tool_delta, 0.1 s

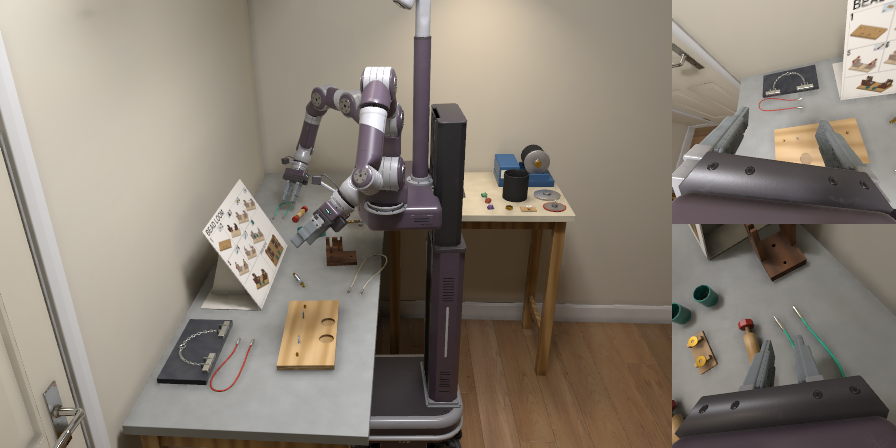R -228 958 2281, -31 78 -54, -87 0 50, 29. L -112 698 1392, -74 67 -9, 24 39 89, 94. Base. Camera 1021, -2 43 90, 100 4 0

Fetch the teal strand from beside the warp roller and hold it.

R506502521502499497500 L500500500 B500500500
